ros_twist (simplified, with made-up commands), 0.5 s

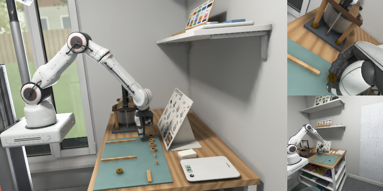R 592 71 52, -3 1 -100, 4 100 1, 20, tips 21 44 177, 33 87 178, 9 85 178, -14 59 81, -31 59 73. Base. Camera 589 -1141 554, 3 98 -21, 100 -5 -8

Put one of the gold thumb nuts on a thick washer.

twist: {linear: {x: 0.014, y: 0.143, z: 0.169}, angular: {x: 0.00, y: 0.02, z: 0.11}}
gripper: {position: 0.005}
thumb: {thumb_x: 0.000, thumb_y: 0.009, thumb_z: -0.002}
index: {index_x: 0.000, index_y: -0.004, index_z: 0.000}
middle: {middle_x: 0.000, middle_y: -0.004, middle_z: -0.002}
ring: {ring_x: 0.000, ring_y: 0.003, ring_z: -0.001}
little: {little_x: 0.000, little_y: 0.000, little_z: 0.000}
cmd_vel: {linear: {x: 0.000, y: 0.000}, angular: {z: 0.000}}
